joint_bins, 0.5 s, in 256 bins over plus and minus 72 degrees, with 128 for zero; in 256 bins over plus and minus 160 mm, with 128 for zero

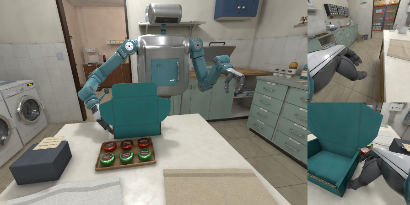R joints 14 52 -14 87 86 -46 4, 488 -340 31, 0 59 -81, 100 0 0, 55, tips 15 -1 124, 15 94 125, 6 44 74. L joints 10 15 7 134 13 -85 56, 479 280 175, 44 -43 -79, -77 -64 -8, 32, tips 15 -23 125, 21 -70 125, 4 -70 125. Torso joints 382. Base. Camera 1116 -210 384, -93 11 -35, 13 99 -2

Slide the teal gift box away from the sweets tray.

131 118 116 147 93 131 165 146 128 128 128 128 128 128 128 128 128 128 128 128 128 128 128 128 84 128 128 128 128 128 128 128 128 128 128 128 128 128
